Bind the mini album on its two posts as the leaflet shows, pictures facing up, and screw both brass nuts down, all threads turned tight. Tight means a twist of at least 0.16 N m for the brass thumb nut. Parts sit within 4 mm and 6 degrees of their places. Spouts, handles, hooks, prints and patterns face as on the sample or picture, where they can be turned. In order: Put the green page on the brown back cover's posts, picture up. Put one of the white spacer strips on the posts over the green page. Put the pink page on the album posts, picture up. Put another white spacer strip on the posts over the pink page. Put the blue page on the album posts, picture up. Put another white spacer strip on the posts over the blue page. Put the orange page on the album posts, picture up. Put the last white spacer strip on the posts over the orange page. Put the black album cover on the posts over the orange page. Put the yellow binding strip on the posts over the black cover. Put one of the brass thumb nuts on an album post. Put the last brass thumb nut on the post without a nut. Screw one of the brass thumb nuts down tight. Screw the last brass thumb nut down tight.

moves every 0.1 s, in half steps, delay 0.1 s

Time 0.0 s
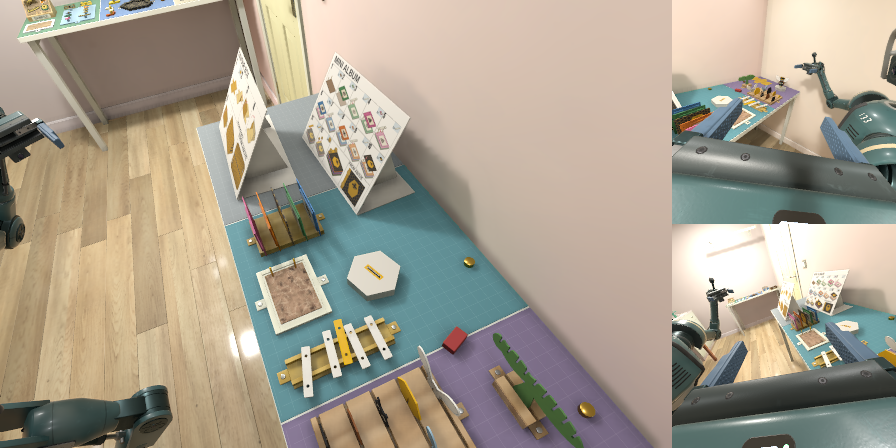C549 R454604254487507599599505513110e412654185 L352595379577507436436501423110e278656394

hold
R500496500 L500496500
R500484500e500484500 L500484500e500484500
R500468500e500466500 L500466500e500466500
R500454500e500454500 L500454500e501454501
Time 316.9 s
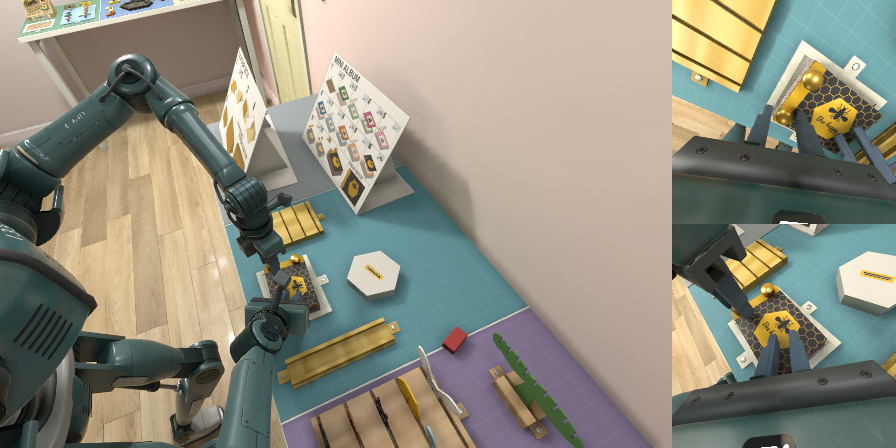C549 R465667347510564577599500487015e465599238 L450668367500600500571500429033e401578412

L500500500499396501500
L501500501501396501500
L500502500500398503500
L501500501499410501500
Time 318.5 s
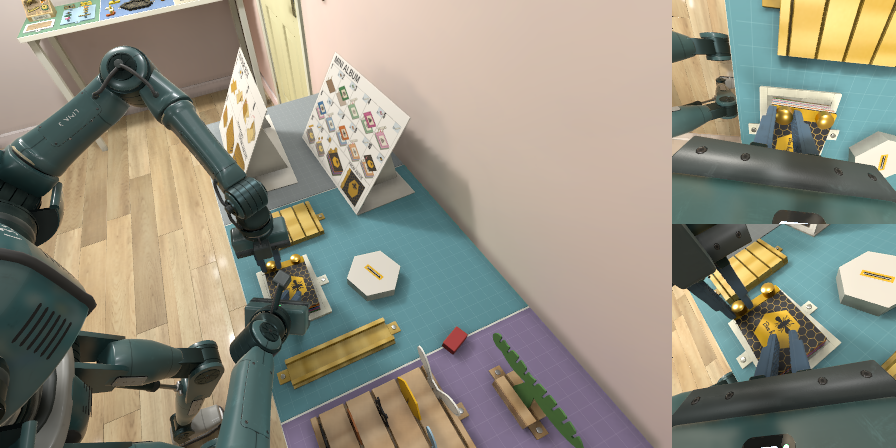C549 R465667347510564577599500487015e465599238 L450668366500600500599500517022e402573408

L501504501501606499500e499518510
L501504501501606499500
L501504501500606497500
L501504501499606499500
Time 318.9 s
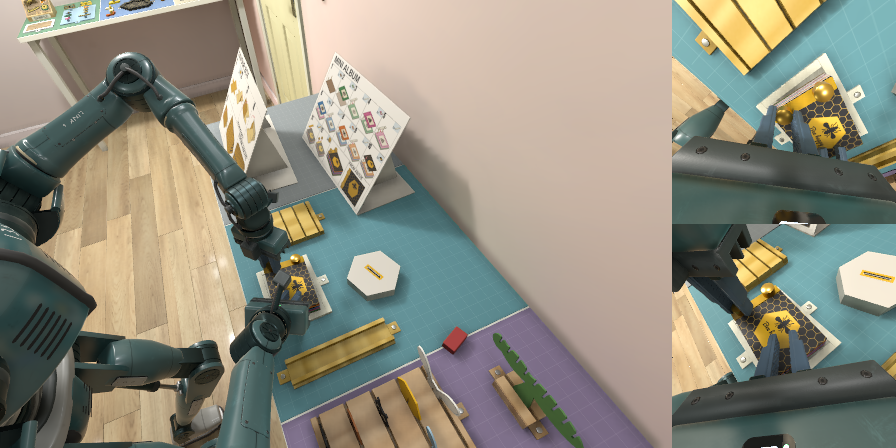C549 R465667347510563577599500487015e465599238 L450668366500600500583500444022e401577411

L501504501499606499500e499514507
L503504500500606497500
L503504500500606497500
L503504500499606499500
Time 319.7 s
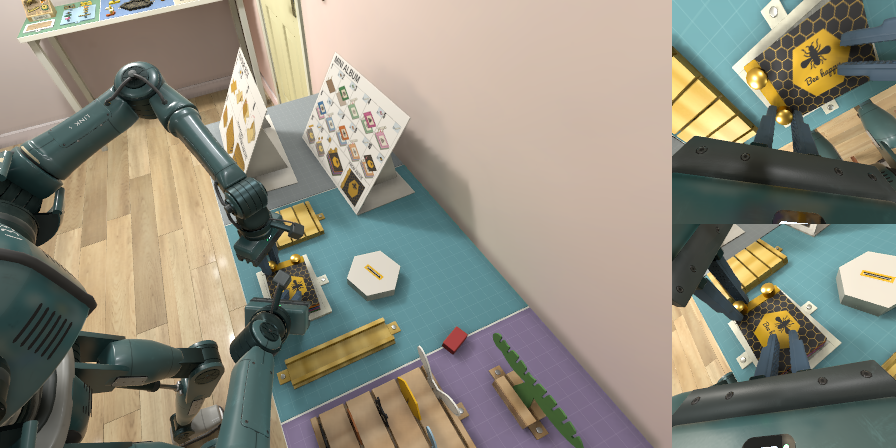C549 R465667347510564577599500487015e465599238 L450668366500600500447500415022e400583414

L503504500500608500500
L503504500500606497500
L503504500500606497500e499508504
L503504500501608499500
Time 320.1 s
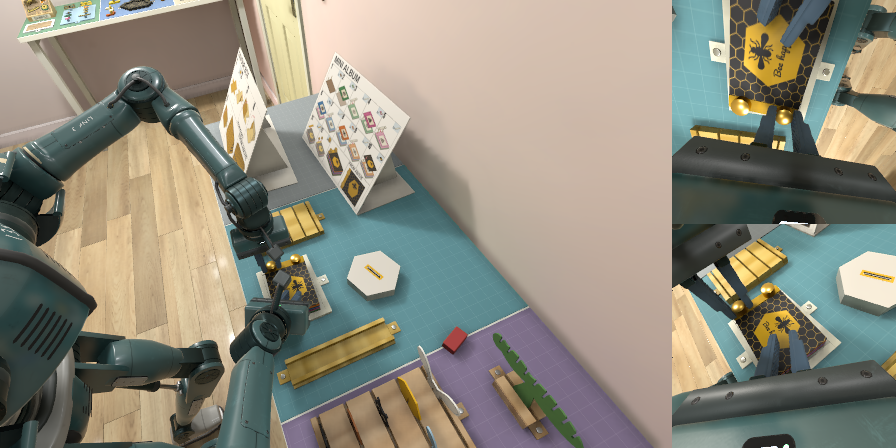C549 R465667347510564577599500487015e465599238 L450668366500600500403500477022e400586415

L503504500501608499500
L501504501499606499500
L501504501499604499500e497504503
L501504501500604497500
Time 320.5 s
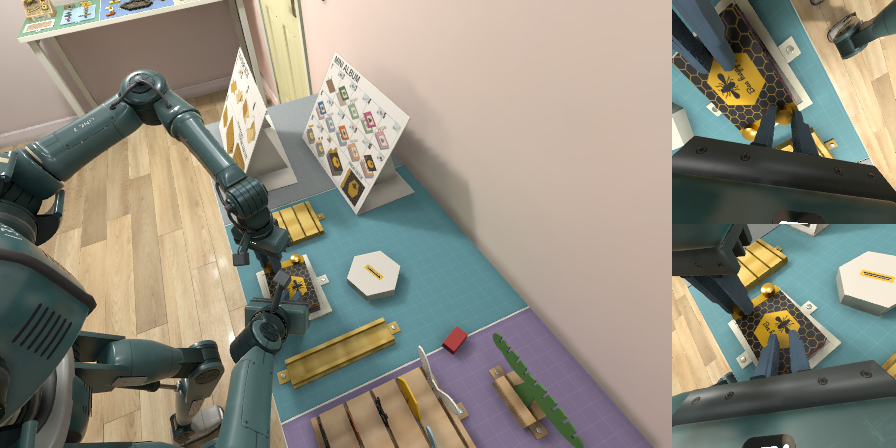C549 R465667347510564577599500487015e465599238 L450668366500600500415500552022e400588416

L501504501501606499500
L501504501501606499500
L501504501500606500500
L501504501500606500500
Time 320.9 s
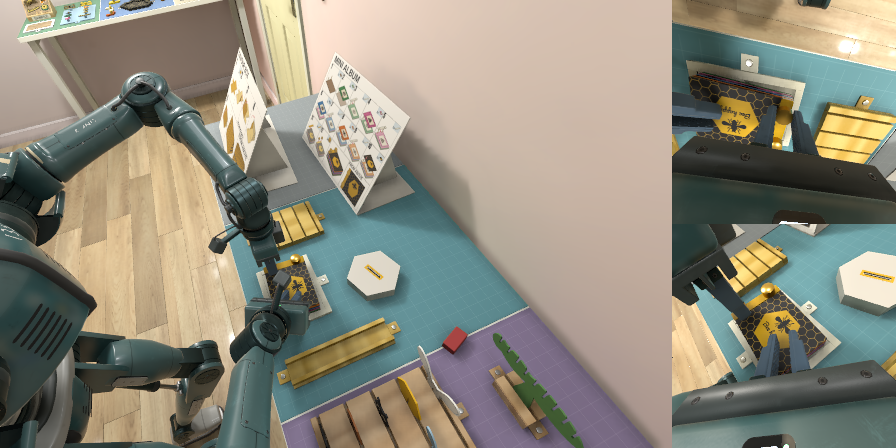C549 R465667347510564577599500487015e465599238 L450668366500600500475500597022e399589416

L501504501501602499500e499500501
L501504501501590499500
L501504501500572500500
L501504501500542500500
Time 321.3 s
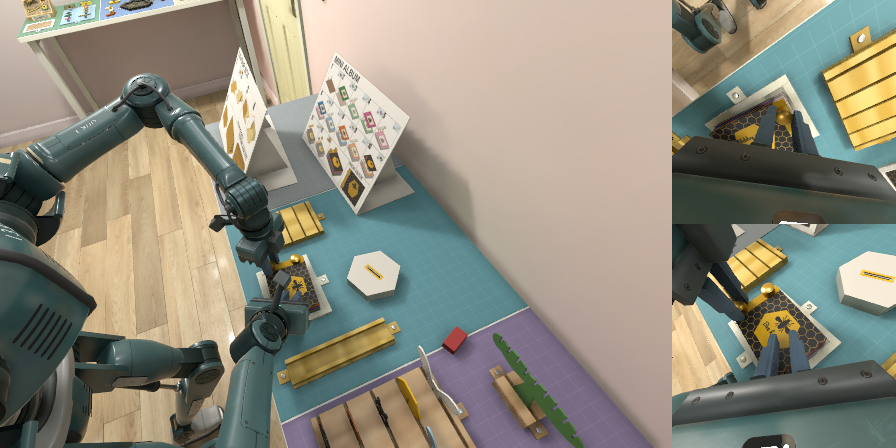C549 R465667347510564577599500487015e465599238 L450668366500600500543500590022e399590417

hold
hold
hold
L501504501500500500510
hold
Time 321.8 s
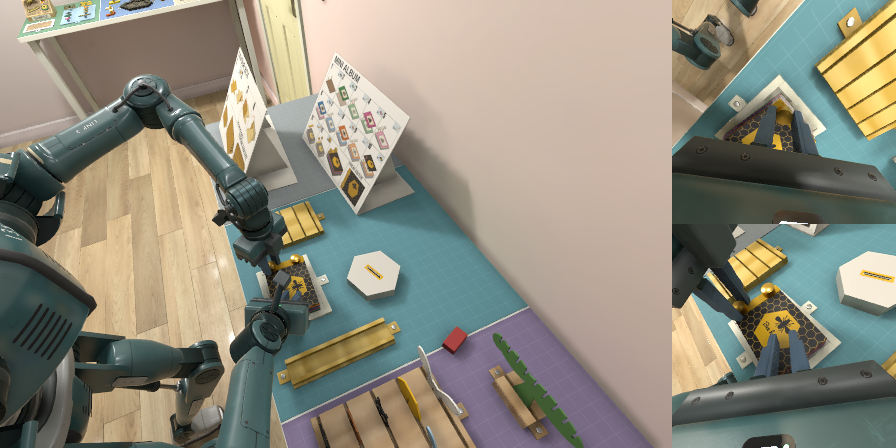C549 R465667347510564577599500487015e465599238 L450668366500600500553500585022e399590417

hold
hold
L500498500500492500500
L500496500500478500500
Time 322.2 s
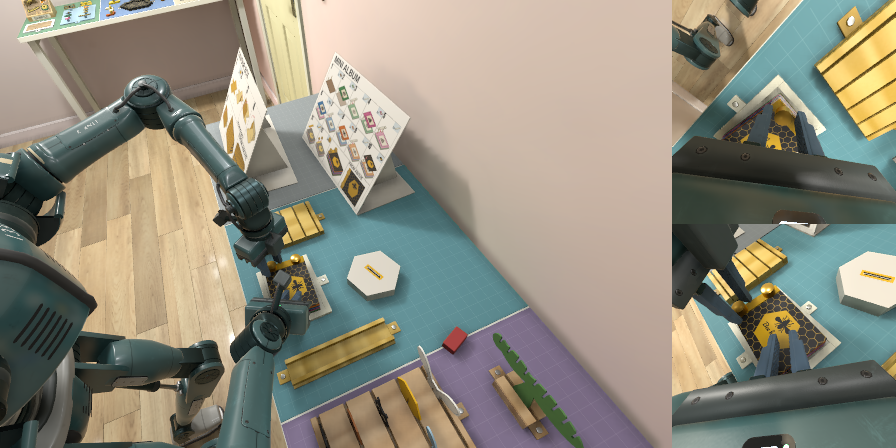C549 R465667347510564577599500487015e465599238 L450669366500600500553500585032e399591417

L500498500500452500500
L500500500500422500500
L501500501500402500500e500488497
L501500501499396501500
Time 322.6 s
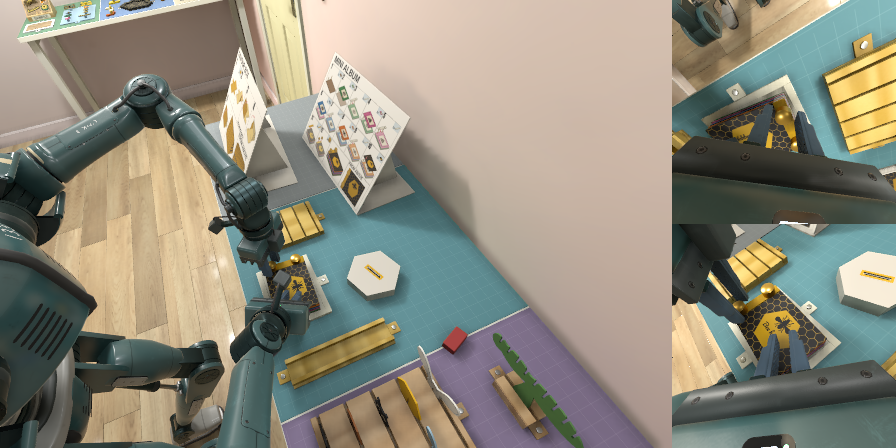C549 R465667347510564577599500487015e465599238 L450668366500600500522500598032e399590417

L500500500499394501500
L500500500499396501500
L500500500499396501500
L501502499499396501500e504492496
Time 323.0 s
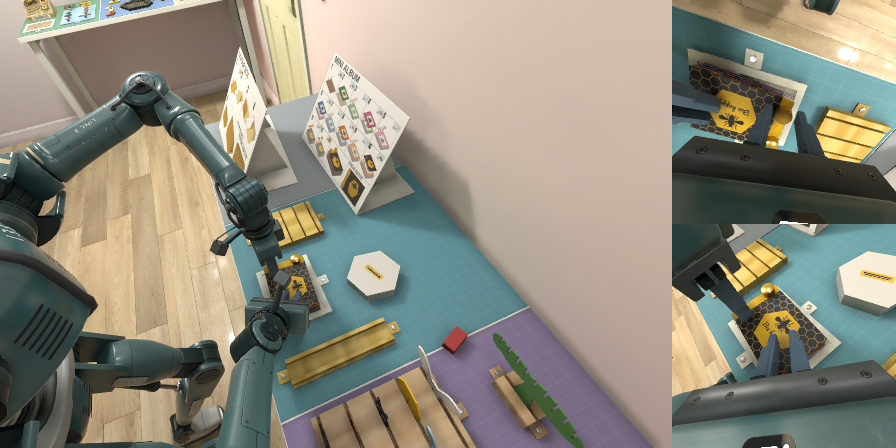C549 R465667347510564577599500487015e465599238 L450668367500600500448500585032e399589417

L500502500501396501500
L500500500501394501500
L500500500500396500500
L503500500500396500500e501490496
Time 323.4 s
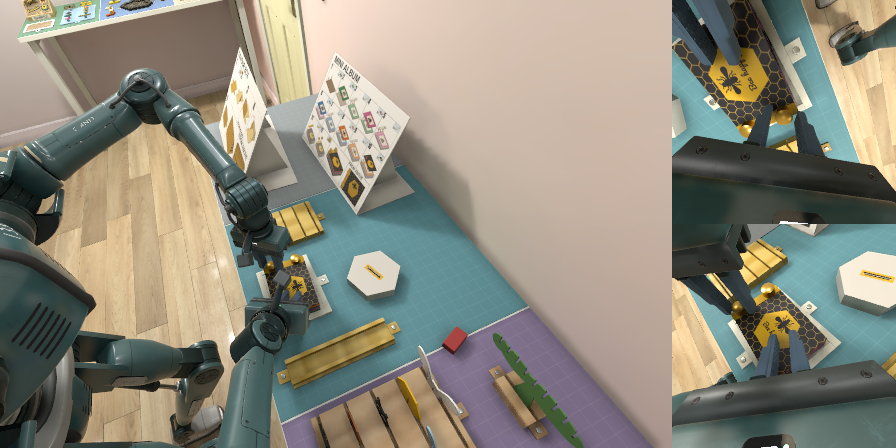C549 R465667347510564577599500487015e465599238 L450668366500600500403500524032e400587416

L501500501499396501500
L500500500499394501500e500484494
L500502500500394500500
L501500499500396500500
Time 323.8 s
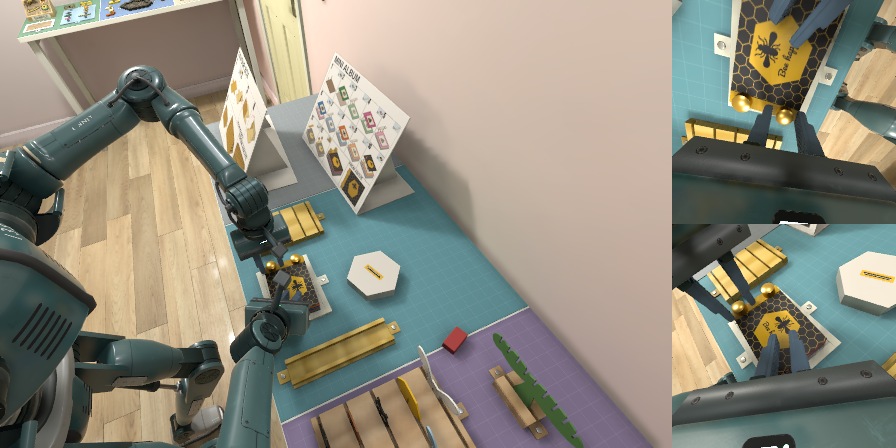C549 R465667347510563577599500487015e465599238 L450668366500600500413500450032e400585415

L500500500499396501500
L501500501499396501500
L501502501500394500500
L500502500500394500500e503482491
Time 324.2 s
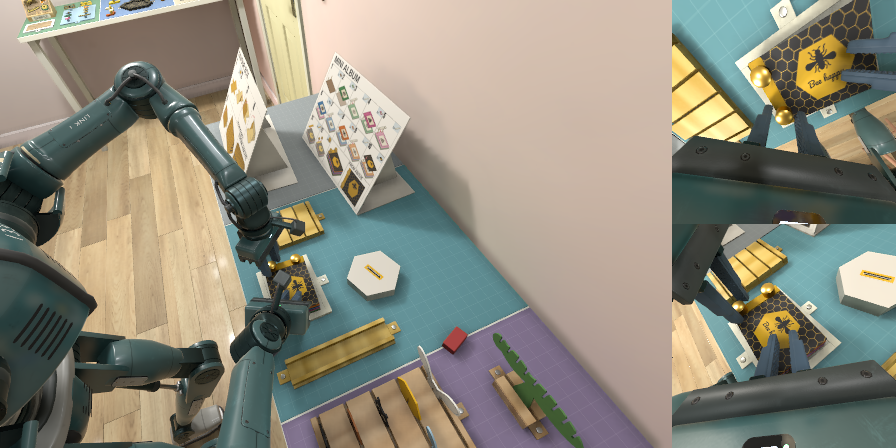C549 R465667347510564577599500487015e465599238 L450668366500600500472500404032e400583414

L500500500499396501500
L500500500499396501500
L500500500500396503500
L500502500500396503500
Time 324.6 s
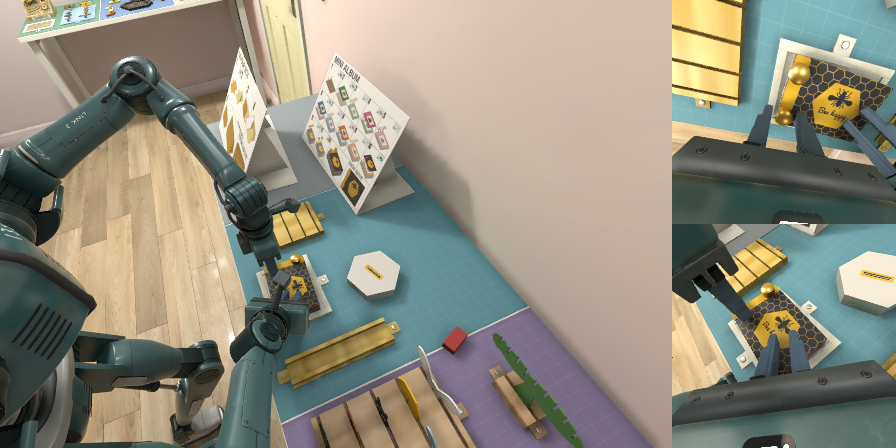C549 R465667347510564577599500487015e465599238 L450668367500600500548500412032e400580413

L503500500500396500500e502482489
L501500501500394500500
L500500500499394501500
L500502500499396501500e505480483
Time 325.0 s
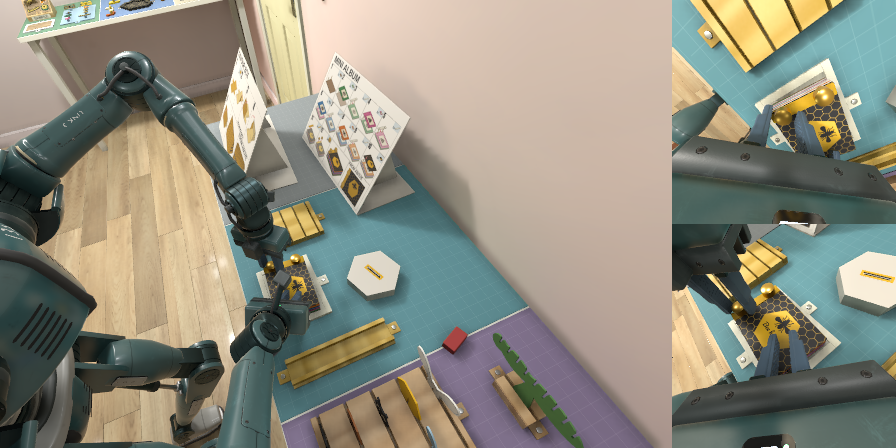C549 R465667347510564577599500487015e465599238 L450668366500600500595500470032e401576410

L501500499499404501500
L500500500501418501500
L500500500501442501500
hold
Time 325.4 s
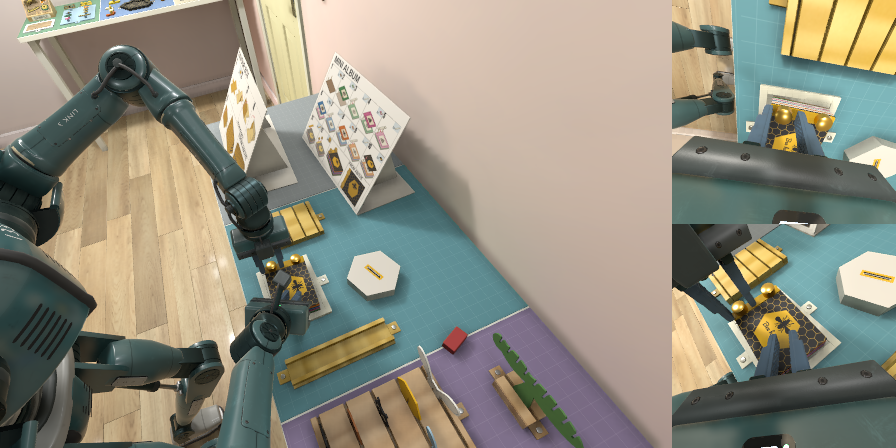C549 R465667347510564577599500487015e465599238 L450668366500600500592500538032e402572407

L501500501500494500500
L501502501
hold
L500502500500500500486
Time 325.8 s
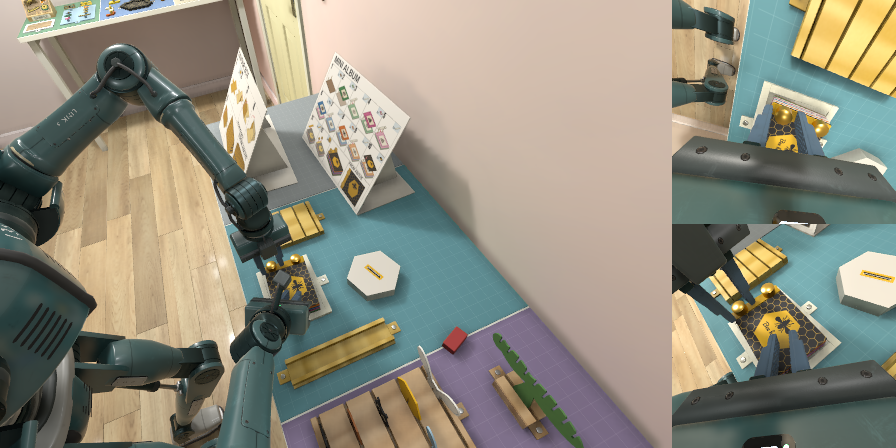C549 R465667347510564577599500487015e465599238 L450668366500600501587500549032e402571406

hold
hold
L501500501500500500492
L501500501500508500500
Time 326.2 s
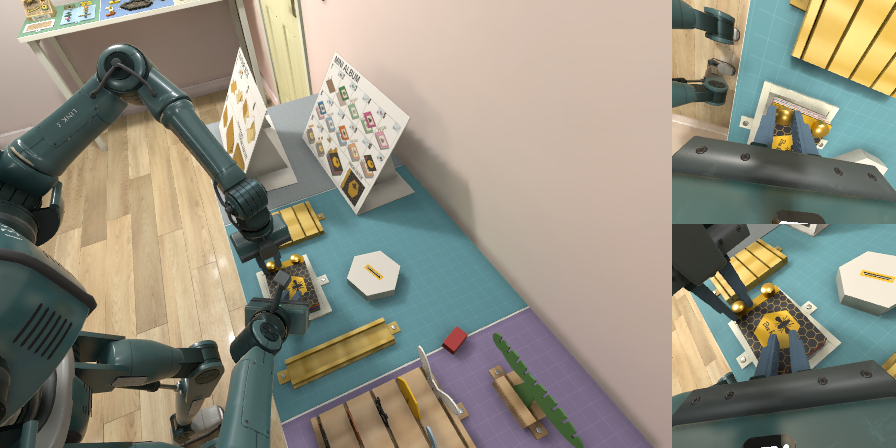C549 R465667347510564577599500487015e465599238 L450668366500600501587500549022e402572407

L501502501500524500500
L501504501500550500504
L501504501500578500500
L501504501500596500500
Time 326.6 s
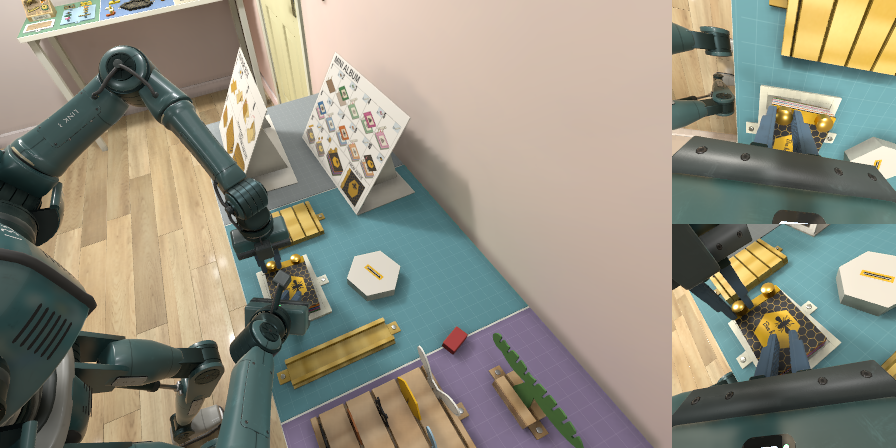C549 R465667347510564577599500487015e465599238 L450668366500600500597500525022e402573407

L501504501500604500500
L501504501499606499500
L501504501499606499500
L501504501500606497500e497512509
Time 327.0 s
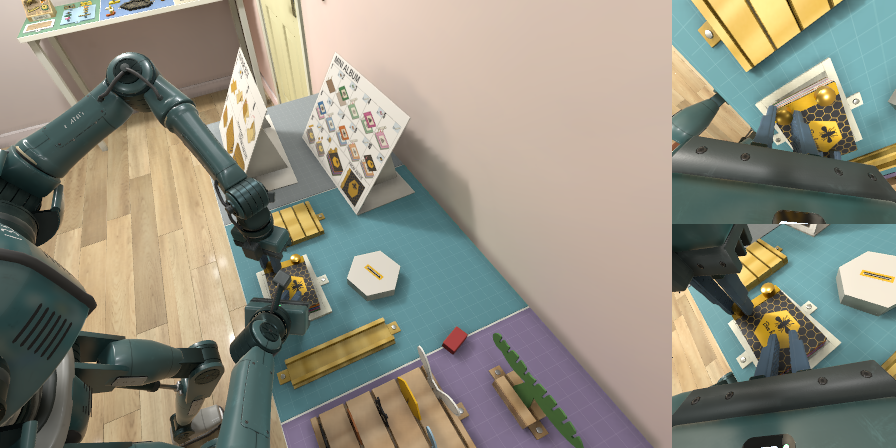C549 R465667347510564577599500487015e465599238 L450668366500600500588500452022e401577411

L501504501500606497500
L501502501500606497500
L501502501500606497500
L501502501499606499500
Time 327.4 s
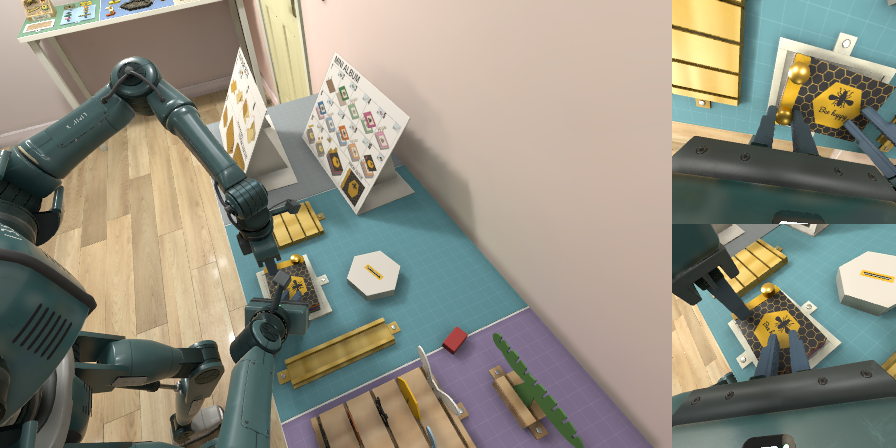C549 R465667347510564577599500487015e465599238 L450668366500600500529500404022e401580412

L501502501500604500500
L501502501500604500500e499508504
L501502501501604499500
L501502501500604497500
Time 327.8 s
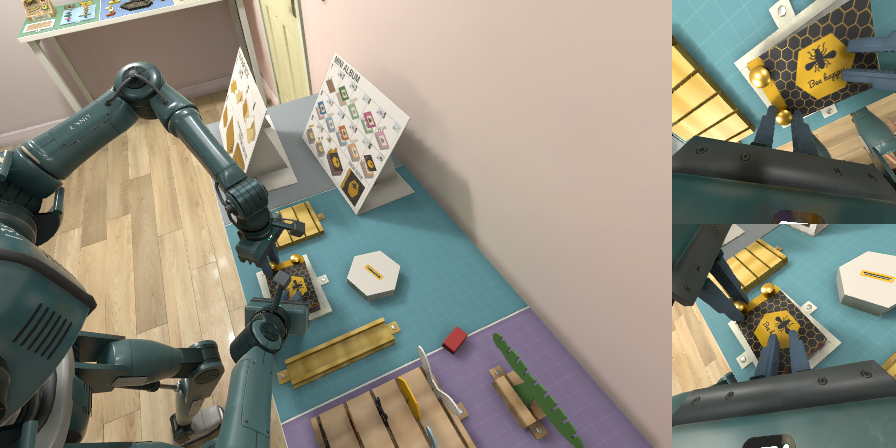C549 R465667347510564577599500487015e465599238 L450668366500600500454500411022e400583414

L501502501500604497500
L501502501501604499500
L501502501501606499500e501508501
L501502501501604499500
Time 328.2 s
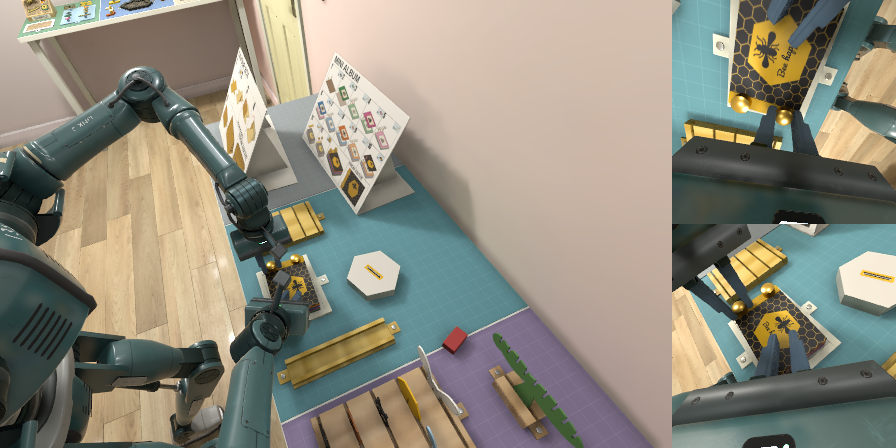C549 R465667347510564577599500487015e465599238 L450668366500600500405500468022e400586415

L501502501501604499500
L501502501501604499500
L501502501500606497500e499504501
L501502501499606499500
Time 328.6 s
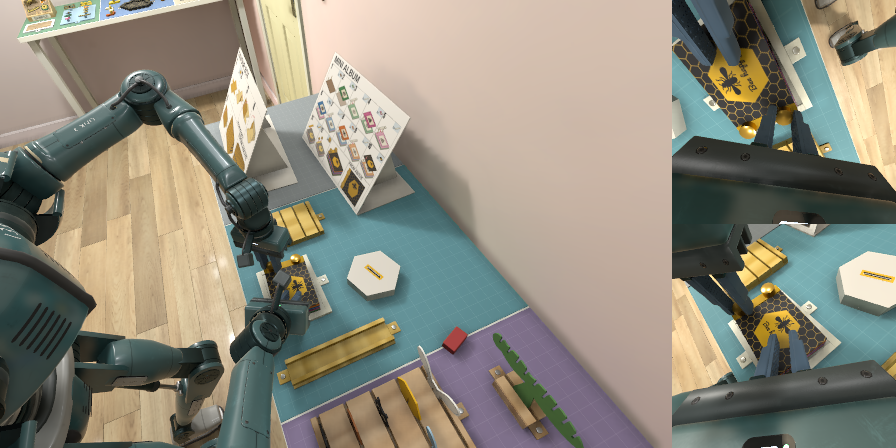C549 R465667347510563577599500487015e465599238 L450668366500600500410500543022e400588416

L501502501500604500500
L501502501501604499500
L501502501500604497500
L501502501500604497500e499502501
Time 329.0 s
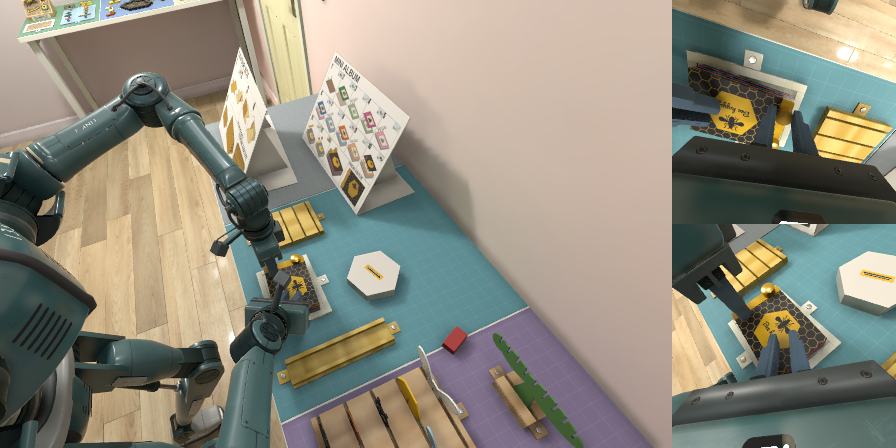C549 R465667347510564577599500487015e465599238 L450669366500600500466500594022e400589416

L501502501500604500500
L501502501500598500500
L501502501500582500500
L501502501501558499500
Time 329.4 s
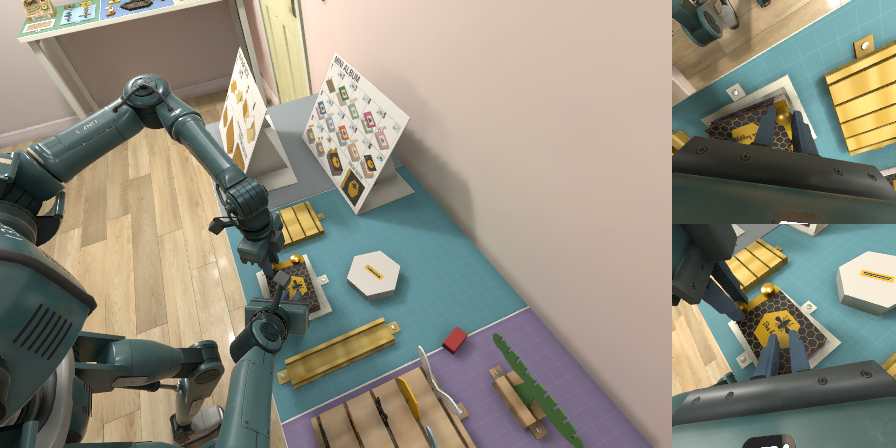C549 R465667347510564577599500487015e465599238 L450669366500600500537500593022e399590417

hold
L501502501500506500500
hold
hold
L501502501500500500510
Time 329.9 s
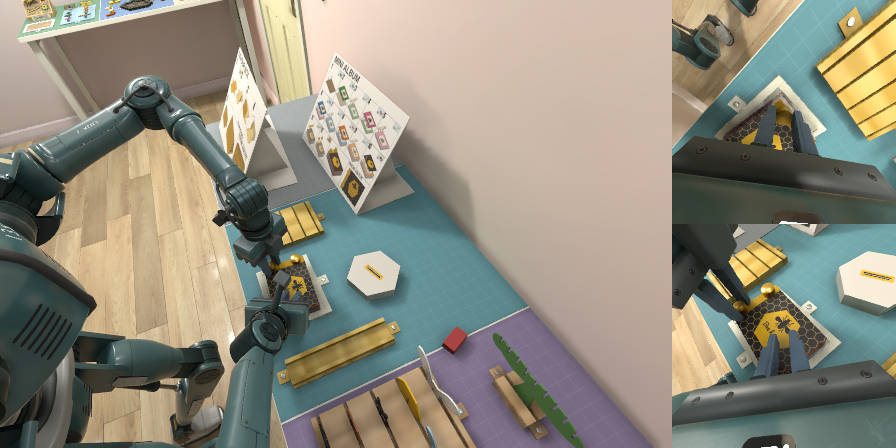C549 R465667347510564577599500487015e465599238 L450669366500600500553500585022e399591417

hold
hold
hold
L500500500500490500500
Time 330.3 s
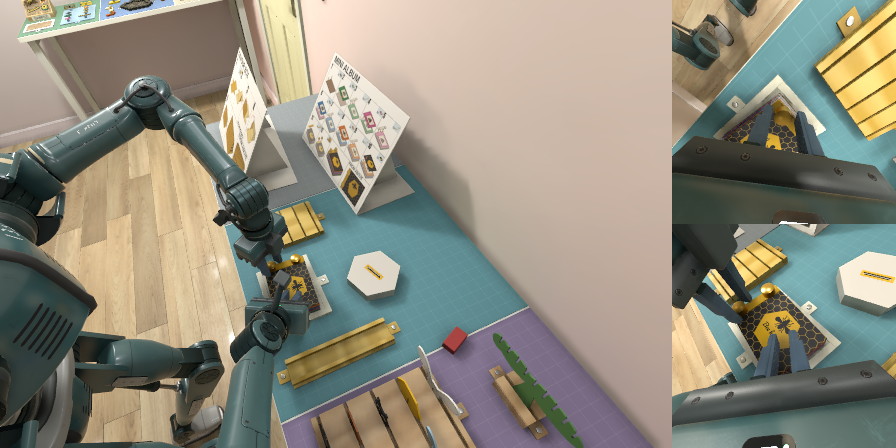C549 R465667347510564577599500487015e465599238 L450669367500600500553500584032e399591417

L500498500500476500500
L500498500500452500500
L500498500500422500500e501486496
L500500500499402501500
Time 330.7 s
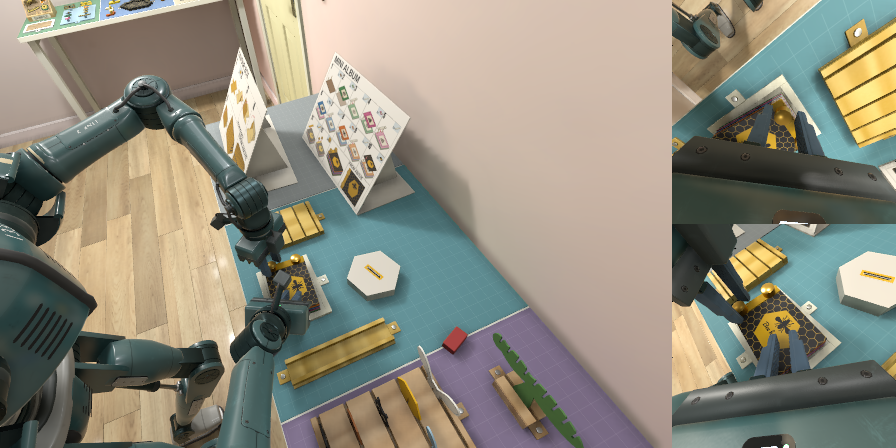C549 R465667347510564577599500487015e465599238 L450668366500600500537500593032e399591417

L501500499499396501500
L501500501499394501500
L501500501500396500500
L500500500500396500500e501488496
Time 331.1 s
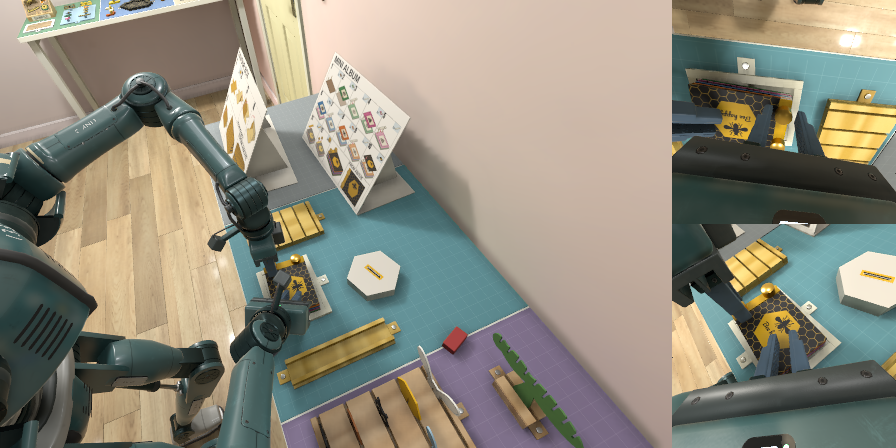C549 R465667347510564577599500487015e465599238 L450668367500600500464500593032e399589417

L501502499499396501500
L501502499499396501500
L501500501499396501500
L500500500499396501500
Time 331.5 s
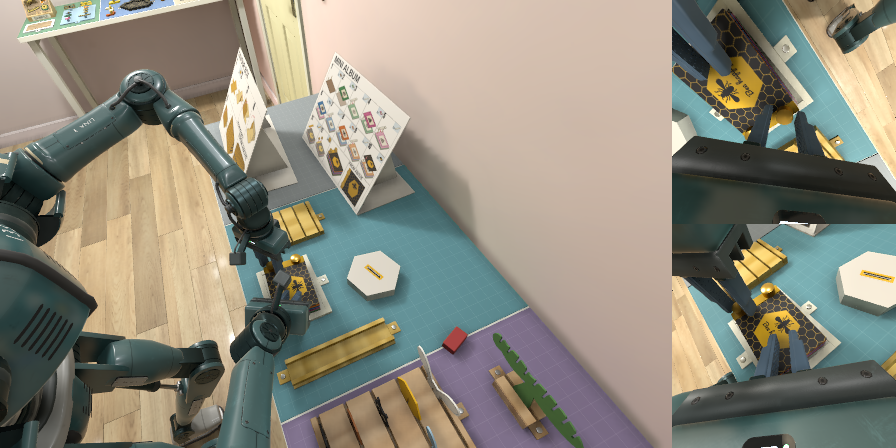C549 R465667347510564577599500487015e465599238 L450668366500600500409500542032e400587416

L500500500499394501500e503486494
L500500500501394501500
L500500500501396501500
L500502500500396500500
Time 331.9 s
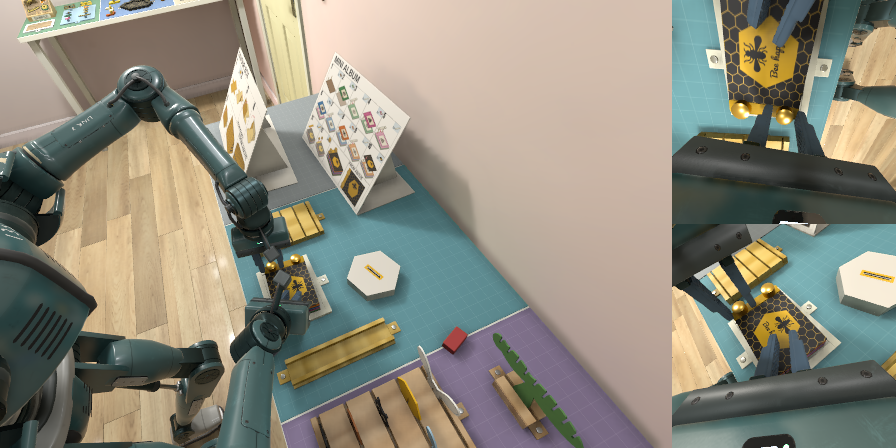C549 R465667347510564576599500487015e465599238 L450668367500600500406500467032e400585415

L501502501499396501500
L500500500499396501500e501484493
L501500499500394500500
L501500499500394500500
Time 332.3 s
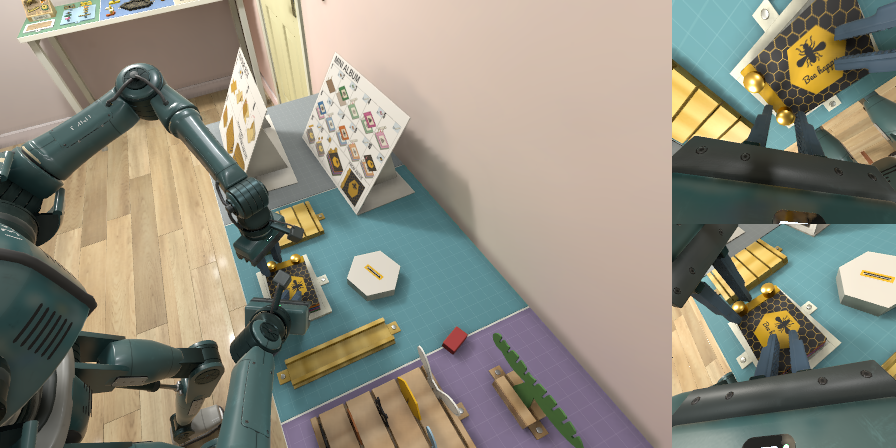C549 R465667347510564577599500487015e465599238 L450668367500600500455500411032e400583414

L500500500499396501500
L501500501499396501500
L501500501500396500500
L500500500501396501500
